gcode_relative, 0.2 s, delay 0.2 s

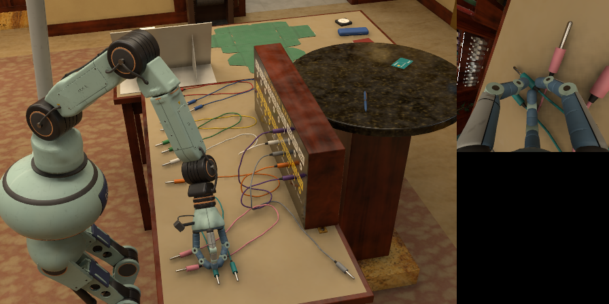R 365 -418 16, 1 -63 -77, -1 77 -63, 14, tips 0 -16 147, 13 5 146, -13 5 146. Base. Camera 280 -1403 1085, 11 80 -58, 98 -17 -4

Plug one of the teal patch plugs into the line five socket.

G91 G1 X0.0 Y0.0 Z0.0 A0.0 B0.0 C0.0 S16.1
M100 (thumb) 0.0 1.0 0.0
M100 (index) 0.1 1.3 0.4
M100 (middle) -0.8 0.9 -0.4
